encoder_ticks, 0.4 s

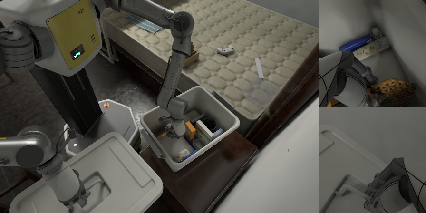R joints 76 110 -98 134 -135 54 -90, 413 -457 350, 0 0 -100, 89 -45 0, 3, tips 17 40 134, 26 58 136, 7 59 135, -11 47 60. L joints 81 19 -116 87 78 -46 71, 535 -7 109, -53 20 -82, -77 30 57, 5, tips 16 -38 135, 26 -58 135, 7 -59 135, -11 -43 71. Torso joints 621. Base. Camera 689 -494 993, -24 56 -79, 91 41 1
2910,3294,932,3578,512,2663,1020,3,17,40,134,26,58,136,7,59,135,-11,47,60,2965,2264,731,3043,2931,1530,2858,5,16,-38,135,26,-58,135,7,-59,135,-11,-43,71,621,0,0,2048

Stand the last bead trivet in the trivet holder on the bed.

2910,3295,932,3578,513,2664,1019,0,12,59,127,23,47,131,6,53,132,-11,47,60,2977,2267,721,3060,2932,1537,2872,0,18,-56,128,24,-52,132,6,-52,132,-11,-43,66,621,0,0,2048
